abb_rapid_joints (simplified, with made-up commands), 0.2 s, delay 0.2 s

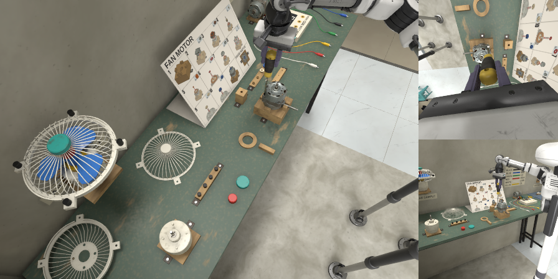R joints 49 105 -77 87 -76 103 -56, 778 -31 275, 0 -1 -100, 99 14 0, 31. Torso joints 631. Base. Camera 563 596 913, 31 -39 -87, -84 -53 -6
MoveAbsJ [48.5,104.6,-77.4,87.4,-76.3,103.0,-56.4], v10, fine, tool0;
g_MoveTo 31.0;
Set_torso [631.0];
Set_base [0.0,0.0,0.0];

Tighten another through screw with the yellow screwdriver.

MoveAbsJ [48.3,105.2,-78.1,87.1,-75.9,102.5,-114.4], v20, fine, tool0;
g_MoveTo 21.4;
Set_base [0.1,0.2,0.0];
